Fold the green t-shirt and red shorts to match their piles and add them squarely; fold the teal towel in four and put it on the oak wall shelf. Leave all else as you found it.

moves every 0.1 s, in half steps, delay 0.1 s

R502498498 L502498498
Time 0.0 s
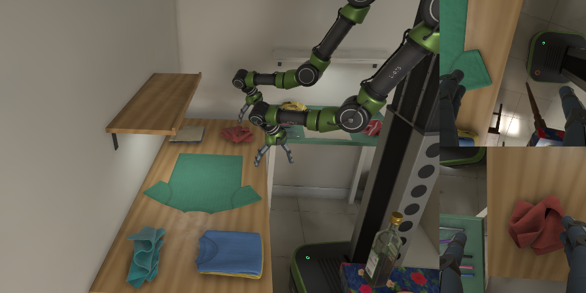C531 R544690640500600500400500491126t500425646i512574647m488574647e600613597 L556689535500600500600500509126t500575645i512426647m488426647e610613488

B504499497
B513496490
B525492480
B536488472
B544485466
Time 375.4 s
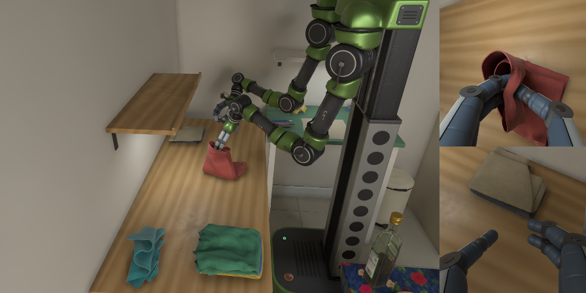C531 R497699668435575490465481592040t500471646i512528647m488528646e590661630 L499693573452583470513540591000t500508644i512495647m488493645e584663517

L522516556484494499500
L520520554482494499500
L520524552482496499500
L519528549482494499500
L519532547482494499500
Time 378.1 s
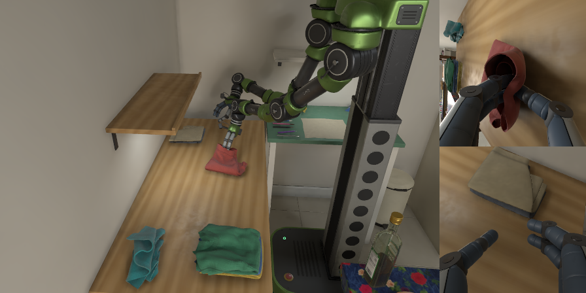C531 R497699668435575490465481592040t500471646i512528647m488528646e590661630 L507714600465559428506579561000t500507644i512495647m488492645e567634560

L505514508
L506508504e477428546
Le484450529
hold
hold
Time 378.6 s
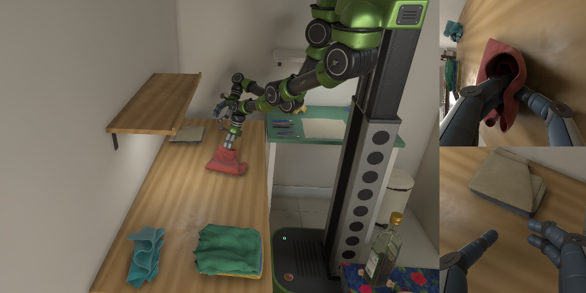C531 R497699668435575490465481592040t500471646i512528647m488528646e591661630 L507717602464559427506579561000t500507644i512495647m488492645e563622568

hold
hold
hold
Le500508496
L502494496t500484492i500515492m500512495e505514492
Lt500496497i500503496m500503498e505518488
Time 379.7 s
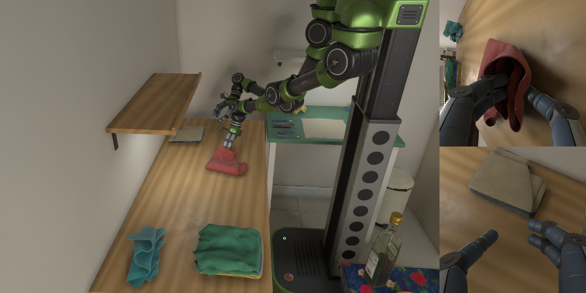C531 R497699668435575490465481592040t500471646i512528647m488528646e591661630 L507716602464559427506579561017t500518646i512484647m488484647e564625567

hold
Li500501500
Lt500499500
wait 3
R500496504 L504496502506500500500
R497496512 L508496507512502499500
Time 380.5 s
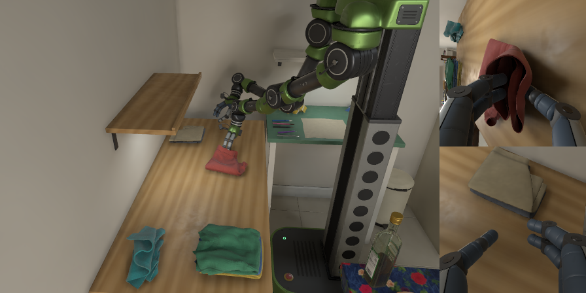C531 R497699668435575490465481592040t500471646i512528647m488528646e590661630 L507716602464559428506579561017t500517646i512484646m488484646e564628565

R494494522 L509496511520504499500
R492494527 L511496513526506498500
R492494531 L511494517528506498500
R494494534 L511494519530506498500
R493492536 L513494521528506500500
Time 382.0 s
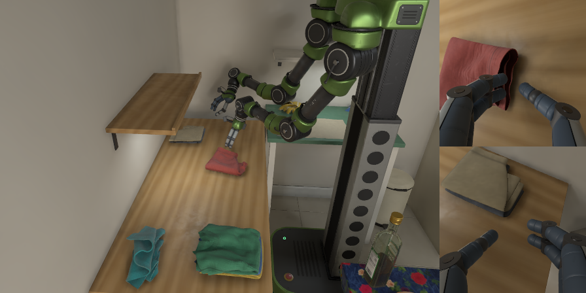C531 R493697685435575490465482592040t500471646i512528647m488528646e582654643 L511711613461587472518538591016t500517646i512484646m488484646e577654539

R501494510 L504454498522506500500
L502458498518506499500
L502466498514504499500
L500478498
hold
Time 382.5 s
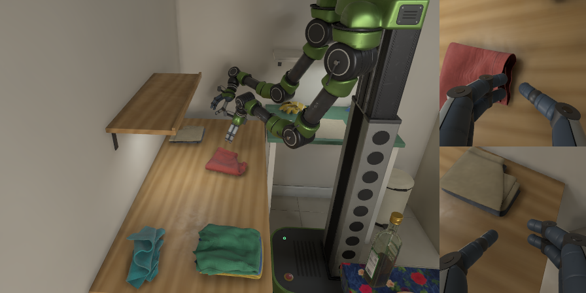C531 R493696687435575490465482592040t500471646i512528647m488528646e581654644 L512703613460591485522525594016t500517646i512484646m488484646e579657533

hold
hold
R507494480498504498500t500501500i500499500m500499500 L503490482504500500500
R515492459494506498500t500505499i500497499m500497499 L503480464508498501500
R523488433492510495500t500501500i500499500m500499500 L502466442514496503500
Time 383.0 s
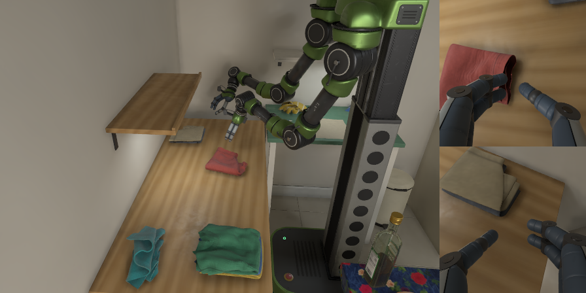C531 R493696685435575490466483593038t500472645i512527646m488527646e582655643 L512702611461591488522523595016t500517646i512484646m488484646e580658531

R528484416490512495500 L499458426518496503500
R529484406488512495500 L500456418522496504500
R529486404488512495500 L500458414522496504500
R525490408488512495500 L498466414522496504500
R520492411488514495500 L496474412518496503500
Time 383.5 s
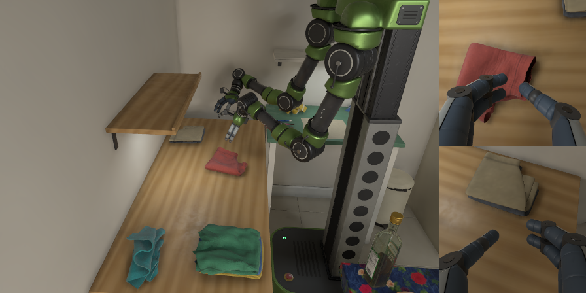C531 R499693667437577490474491596038t500472645i512527647m488527646e591661630 L511694596459591500519509598016t500517646i512484646m488484646e587663517

R516494413490514493500 L494482409514496503500
R514496415494514494500 L494488409
R512498417497514492500 L495492407504496502500
R510498418499516492500 L495494405
R508498420497516492500 L495496403500498502500
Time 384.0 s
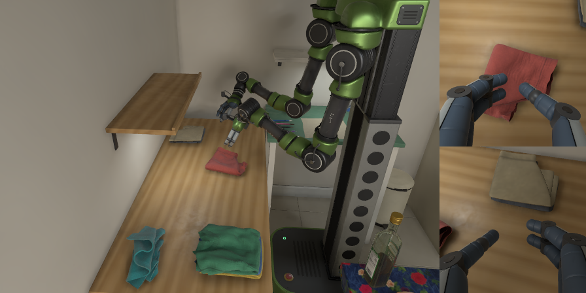C531 R501693648441581494485496599038t500472645i512527647m488527646e599665620 L509691575457590505517503599016t500517646i512484646m488484646e595666506

R508498420497516492500 L493496403500498502500
R508500422497514492500 L493496403500498504500
R507500424499514492500 L493496401
R505500424499514492500 L493496401502496502500
R505500424499514492500 L493496401502496502500
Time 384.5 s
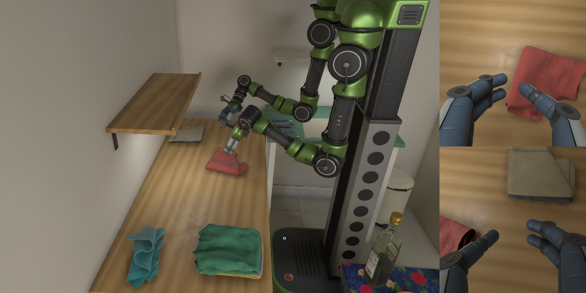C531 R502693633446584499496498600038t500472645i512527647m488527646e606666613 L507690555456589505515502599016t500517646i512484646m488484646e603666499

R503500424497514492500 L493496401
R503502424497516492500 L493496401500498504500
R504500422497516492500 L493496401
R504502420499516492500 L493496401500498504500
R502502418501516488500 L493496403
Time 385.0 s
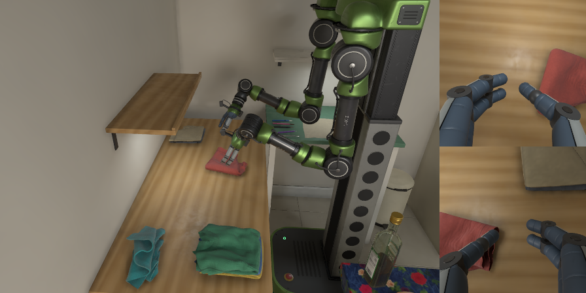C531 R503694619451587503506500600038t500472645i512527647m488527646e611666610 L506690537454589505514502599016t500517646i512484646m488484646e609666498

R500502416503518486500 L493496403500496504500
R500504414505520482500 L493496405498496504500
R500508412507520480500 L491494405496496506500
R498512412510522479500 L491494405496496506500
R498516412512522477500 L489494405495496508500
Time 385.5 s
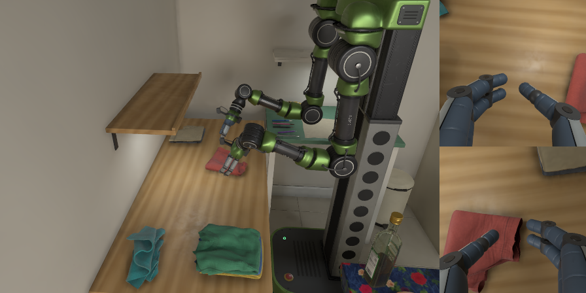C531 R503696601464592513520494598038t500472645i512527647m488527646e610666610 L503689517451587503512503599016t500517646i512484646m488484646e611666500

R496520410512522477500 L489494405
R497522408512522477500 L489494405495496508500
R497526406512522477500 L487494405
R497528406512522477500 L487494405495496508500
R497530406512522477500 L487494405496496506500
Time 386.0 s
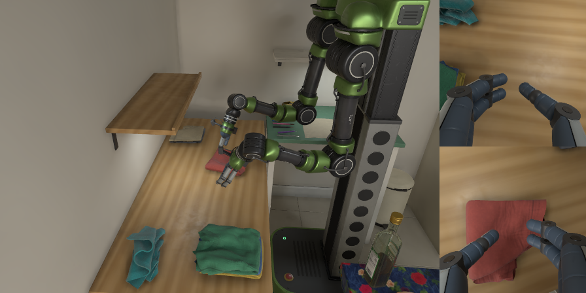C531 R502702581485595527534479592038t500472645i512527647m488527646e598665606 L500688495446584500509506599016t500517646i512484646m488484646e607666501

R497528408512522477500 L488494409496496506500
R498524422509518481500 L489494423496498506500
R498518440507514486500 L492496441
R500512466503508492500 L496496466
R501504484 L499496484498498502500
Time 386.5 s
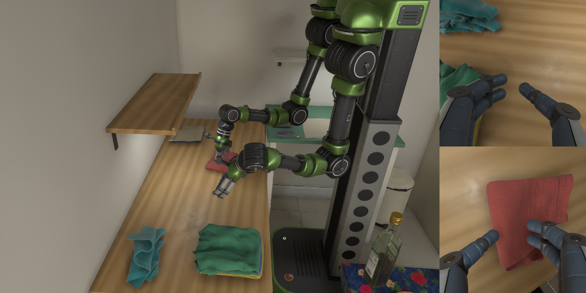C531 R501706567500594534541469586038t500472645i512527647m488527646e587662598 L497687482444583498508508599016t500517646i512484646m488484646e602666499

hold
hold
hold
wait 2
R500500504 L502500502
L504500504
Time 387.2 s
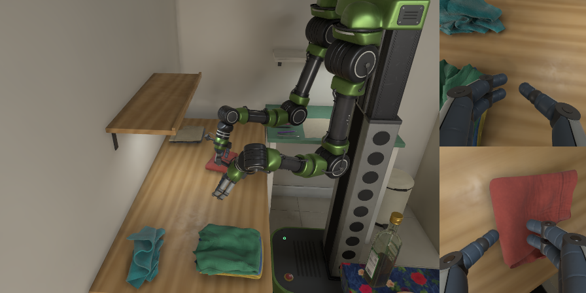C531 R501706567500594533541470586038t500472645i512527647m488527646e587662598 L497687481444583497507508599016t500517646i512484646m488484646e602666499

hold
hold
R502498502
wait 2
R504506500498500498500
R506512498498500496500
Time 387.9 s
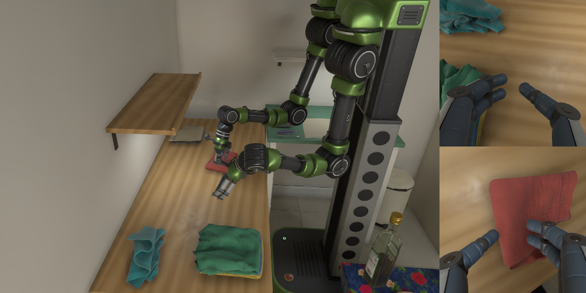C531 R501706567500594533541470586038t500472645i512527647m488527646e587662598 L498687482444583497507508599016t500517646i512484646m488484646e603666500

R506522496497498492500
R506526494495498492500
R504530494493496489500
R504532496493498491500
R504534500
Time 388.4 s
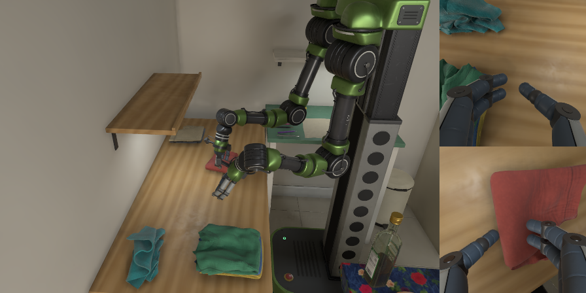C531 R502711566505595530538470588038t500472645i512527647m488527646e585661598 L498687482444583497507508599016t500517646i512484646m488484646e603666500

R504534502498500498500
R504528502
R502522502
hold
hold
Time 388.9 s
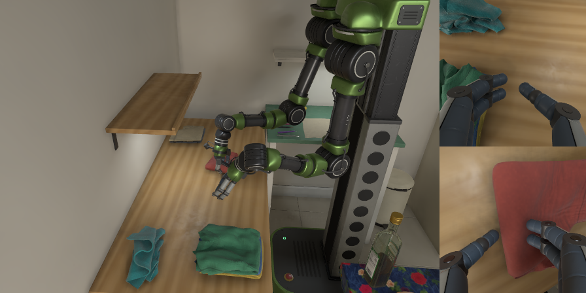C531 R502717566506595529537471588038t500472645i512527647m488527646e585661598 L498687482444583497507508599016t500517646i512484646m488484646e603666500

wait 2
R502500500
R502502500
hold
R502504500
hold
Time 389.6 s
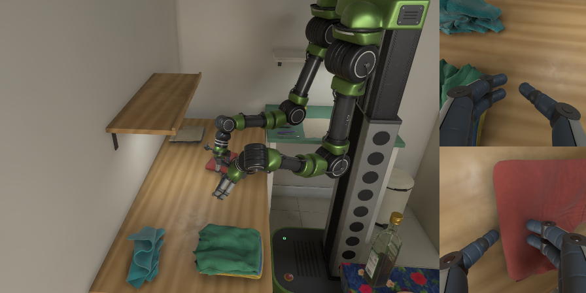C531 R502718566506595529537471588038t500472645i512527647m488527646e585661598 L498687482444583497507508599016t500517646i512484646m488484646e603666500

R502504502
R502504502
R502504502
R502506502
R502504502
L500498502
Rt500498501
hold
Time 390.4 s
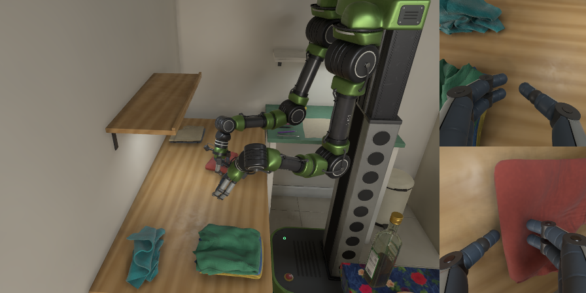C531 R502719566506596529537471588036t500473645i512527647m488527646e585661598 L497687482444583497507508599016t500517646i512484646m488484646e603666500

Rt500497501
hold
hold
Rt500496501
hold
hold
Rt500496501
hold
Rt500495501
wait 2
R504502504t500503501i500495500m500495500
Rt500504500
R506502506t500505500i500495500
R505502508t500505500i500495500m500495500
R505502508t500505500i500495500m500495500
